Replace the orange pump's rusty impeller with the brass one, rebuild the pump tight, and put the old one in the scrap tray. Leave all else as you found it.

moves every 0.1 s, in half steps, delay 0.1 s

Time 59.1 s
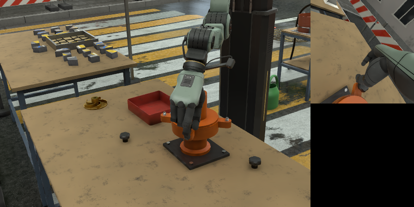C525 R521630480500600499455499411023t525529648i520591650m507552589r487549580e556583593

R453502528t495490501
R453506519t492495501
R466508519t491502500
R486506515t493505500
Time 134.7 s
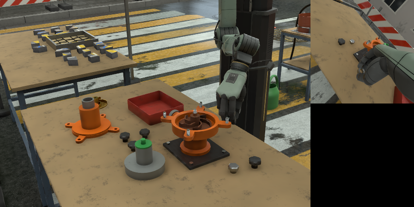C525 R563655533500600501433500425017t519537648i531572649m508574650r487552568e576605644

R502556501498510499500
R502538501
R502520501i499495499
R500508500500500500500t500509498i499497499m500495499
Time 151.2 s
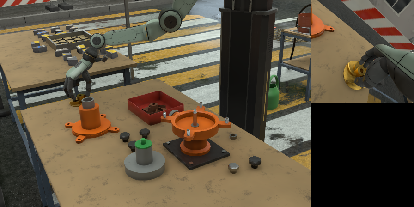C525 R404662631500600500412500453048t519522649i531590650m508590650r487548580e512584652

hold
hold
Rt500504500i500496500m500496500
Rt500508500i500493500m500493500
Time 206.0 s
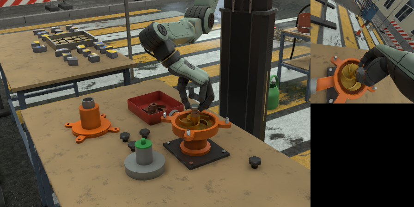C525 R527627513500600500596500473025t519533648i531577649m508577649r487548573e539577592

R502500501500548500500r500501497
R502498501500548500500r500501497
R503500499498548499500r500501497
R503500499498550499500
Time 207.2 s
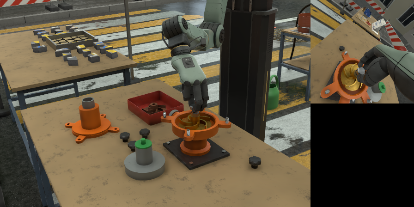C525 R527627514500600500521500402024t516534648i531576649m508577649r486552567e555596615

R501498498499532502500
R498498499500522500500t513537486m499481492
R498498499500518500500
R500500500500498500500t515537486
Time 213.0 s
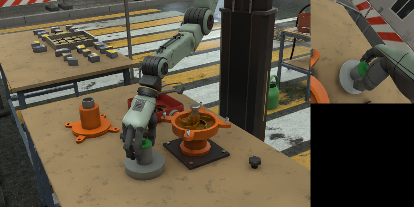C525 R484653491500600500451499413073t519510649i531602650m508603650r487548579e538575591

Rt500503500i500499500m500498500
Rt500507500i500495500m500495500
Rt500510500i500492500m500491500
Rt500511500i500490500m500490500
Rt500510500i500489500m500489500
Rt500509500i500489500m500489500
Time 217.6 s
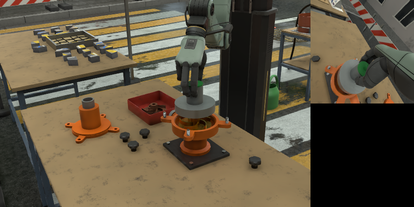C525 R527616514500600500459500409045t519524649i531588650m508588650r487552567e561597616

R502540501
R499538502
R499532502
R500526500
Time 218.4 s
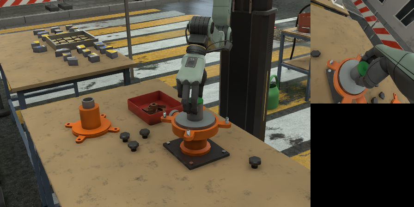C525 R527628514500600500459500409045t519524648i531589650m508588650r487552567e563599620

Rt500511498i499494499m500495499
Rt500499500i500501500m500500501
Rm500501500
Ri500501500
Rt501500500i500501500m500501499
Rt500499500i500502500m500502500
Rt500494500i500506500m500506500r500499502
Rt500490500i500508500m500509500r500497507
Rt500490500i500510500m500511500r500497508
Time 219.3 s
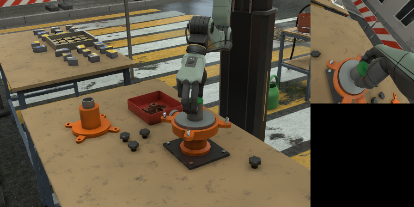C525 R527628514500600500459500409060t519517649i531596650m508595650r487551570e563599620

Rt500493500i500507500r500498508
Rr500499506
hold
Rr500500502
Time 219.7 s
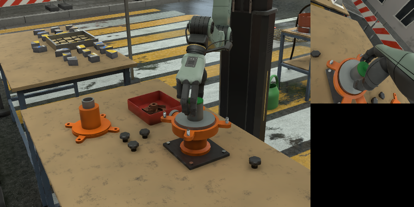C525 R527628514500600500459500409073t519510649i531602650m508602650r487548579e563599620

Rr500500501
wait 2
R500480500t500497500i500503500m500503500
R500458500t500494500i500507500m500507500
R499440502t500491500i500509500m500510500
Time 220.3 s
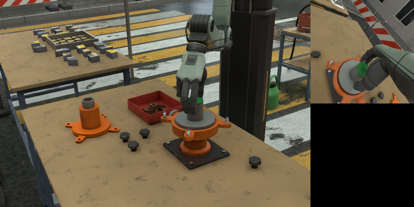C525 R527623514500600500459499409079t519507649i531605650m508605650r487548580e562599618

R496436505t500491500i500509500m500509500
R479444510m500506500
R460462518
R436480531t500499500
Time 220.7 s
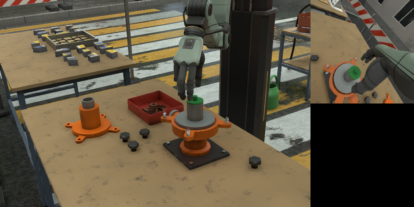C525 R522612516500600500459499409097t519498649i531614650m508614650r487548580e559597615

R416494539
R406504545
R403510548
R403514548500498500500
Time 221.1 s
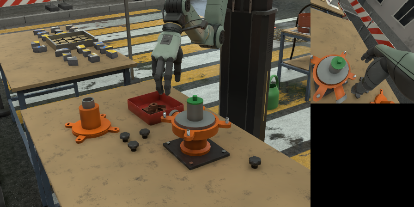C525 R503612526500600500459500409098t519498649i531614650m508615650r487548580e552597618

R403516548
R403516548
R403516548
R406516547
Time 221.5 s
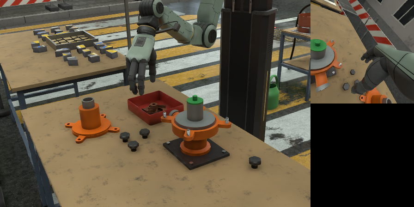C525 R481615536501600499460500408098t519498649i531614650m508615650r487548580e543595622

R406516547
R404516546501500503500
R403516548
R403516548
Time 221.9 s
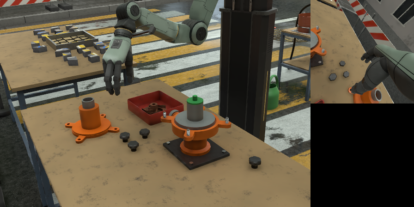C525 R463619545500600500461500408098t519498649i531614650m508615650r487548580e536593623

R403516548
R403514548
R406514545
R415514541
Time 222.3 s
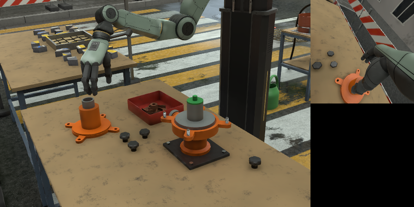C525 R441622556500600500461500408098t519498649i531614650m508615650r487548580e523587625

R429512536
R447508527
R464504518
R482502509
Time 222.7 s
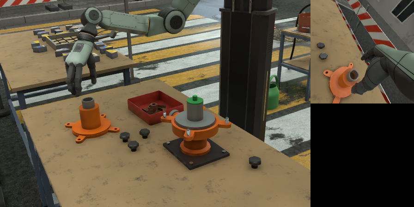C525 R426625564500600500460500408098t519498649i531614650m508615650r487548580e512579627

R495500502
hold
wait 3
R501500498
hold
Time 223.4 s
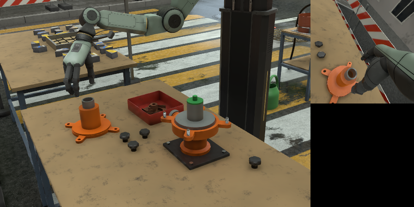C525 R425625564499600500460500408098t519498649i531614650m508615650r487548580e511579627

hold
hold
R511514496
R519530494
R516546495
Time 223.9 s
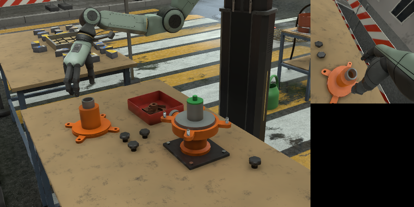C525 R427627563500600500460500408098t519498649i531614650m508615650r487548580e513581627

R508554497
R503548499
R500536500
R500528500
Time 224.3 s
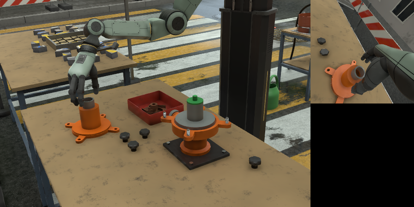C525 R428637563500600500460500408098t519498649i531614650m508615650r487548580e515582627

R502526501
R500526500
R500526500
R500522500
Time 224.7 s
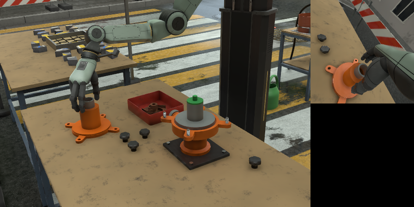C525 R429644563500600500460500408098t519498649i531614650m508615650r487548580e515581627

R500520500
R500512500500498500500
hold
hold
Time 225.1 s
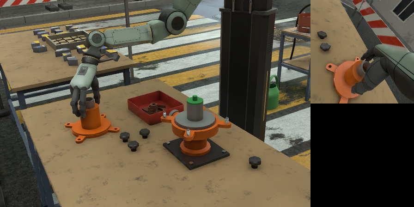C525 R428647563500600500461500408098t519498649i531614650m508615650r487548580e514581627

hold
Rt500503500i500498500m500497500
Rt500507500i500494500m500493500
Rt500510500i500491500m500490500
Rt500511500i500490500m500489500
Rt500511500i500490500m500489500
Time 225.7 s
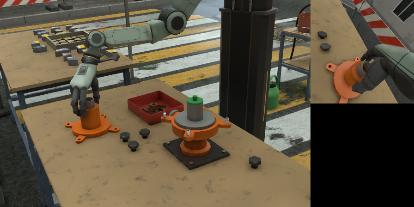C525 R428647563500600500461500408085t519504649i531608650m508608650r487548580e514581627

Rt500510500i500489500m500489500
Rt500499500i500501500m500499500
Rt501513500i499496500m500494499r500500498
Rt502529497i499489499m500488497r500500496
Rt503540493i498483498m499482496
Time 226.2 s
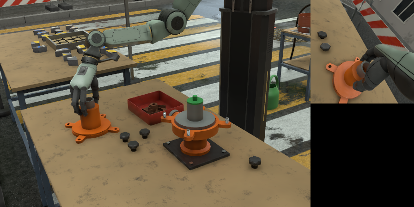C525 R428647563500600500461500408072t519510649i531601650m508601650r487548578e514581627

R500490500r500500496
R501470498t503540492i498480497m500479495r500500497
R504442497r500500497
R511416496i499480498r500501497
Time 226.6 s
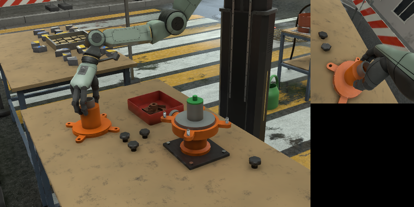C525 R429644563500600500461500408069t520512649i531601650m508601650r487548574e515582628

R525400494
R543400490r500501497
R559412484
R571426482r500501497
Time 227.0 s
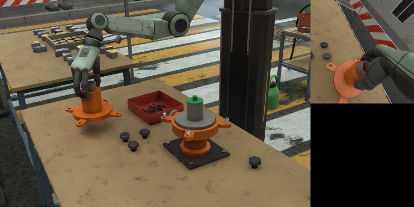C525 R434627561499600500461499408069t520512649i532601650m508601650r487549571e518584628

R581434480
R591440478
R598448477r500501499
R600452473
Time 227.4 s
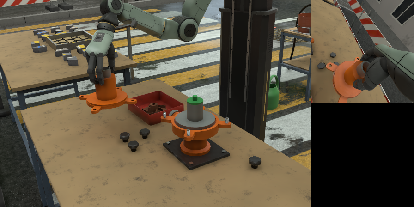C525 R453612557499600500461499408069t520512649i532600650m508601650r487550568e530591626

R598454468501502498500
R597454465
R597454461
R595454457
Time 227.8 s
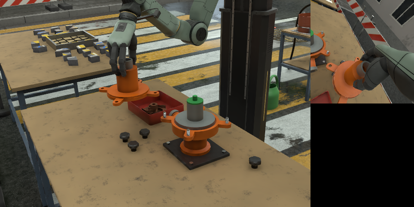C525 R475603550499600500460500408069t520512649i532600650m508601650r487551567e539594624

R593454452
R590454448
R587454445
R584454443
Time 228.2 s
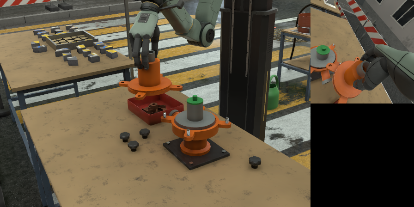C525 R495594539499600500460500408069t520512649i532600650m508601650r487551567e545594616

R583454440
R582456438
R577464438
R573476442
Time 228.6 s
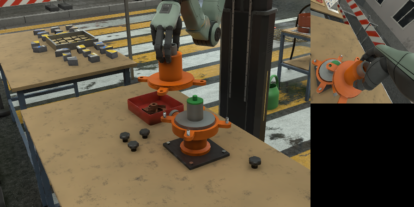C525 R513586525499600500460500408069t520512649i532600650m508601650r487551567e550590606

R562492450498500499500
R551512460
R536526473
R520530487
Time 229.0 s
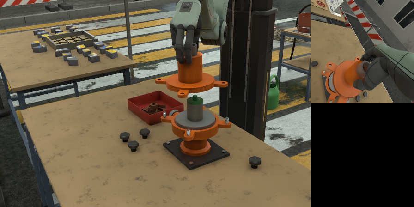C525 R525586515500600500460500408069t520512649i532600650m508601650r487551567e555589602

R506522496
R501508503
hold
hold
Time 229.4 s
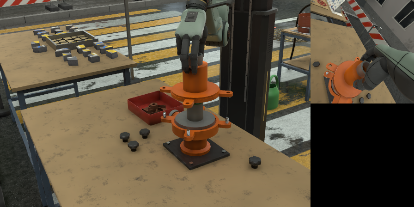C525 R527592513500600500460500408069t520512649i532600650m508601650r487551567e557591604

hold
hold
hold
hold
R501492503
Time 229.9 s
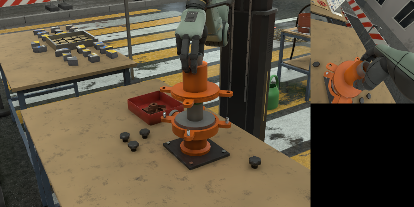C525 R527592514500600500460500408069t520512649i532600650m508601650r487551567e557591604

hold
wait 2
R499514502500498500500
R498536504500496500500
R500556504500496500500
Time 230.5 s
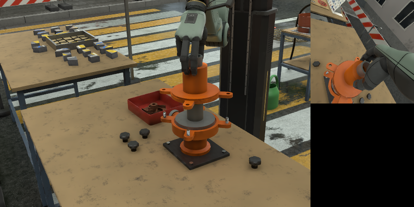C525 R527595514500600500461500408069t520512649i532600650m508601650r487551567e557592605

R501562503
R501556503
R500538500
R500516500
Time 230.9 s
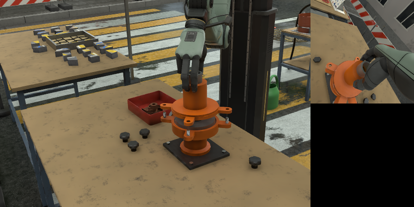C525 R527609514500600500462500407069t520512649i532600650m508601650r487551567e560596613

R499500502
R501494503
Rt501539492i497480498
hold
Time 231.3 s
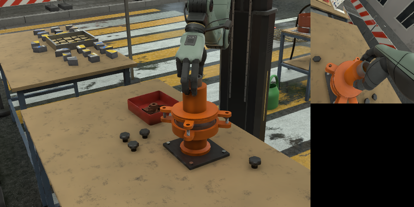C525 R527610514500600500462500408069t520512649i531600650m508601650r487551567e560596613

R501498503
R499504502
R500506500
R502504501
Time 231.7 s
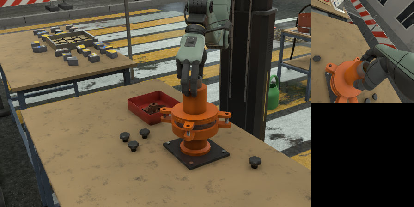C525 R527612514500600500462500408069t519512649i531601650m508601650r487551567e560597614

R501502503
R499504502
R500504500
R500504500
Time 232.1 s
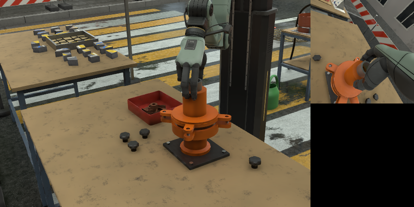C525 R527614514500600500462500408069t519512649i531601650m508601650r487551567e561597615

R502504501
R501504503
R501504503
R499504502
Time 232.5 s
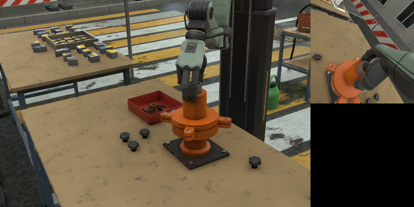C525 R527617514500600500462500408069t519512649i531601650m508601650r487551567e561597616

hold
hold
R500504500t501530496i498485499m500484497
Rt500510500i499495500m500494500
R501504503t501500500i500501500m500501500
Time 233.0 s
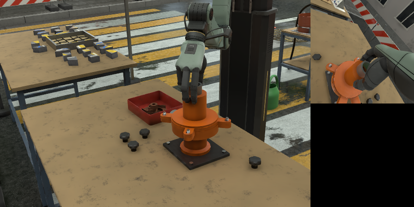C525 R527617514500600500462500408070t519512649i531601650m508601650r487551567e561597616

Rt500499500
Ri500501500m500501500
Rt499500500i500501500
Rt500498500i500503500m500503500
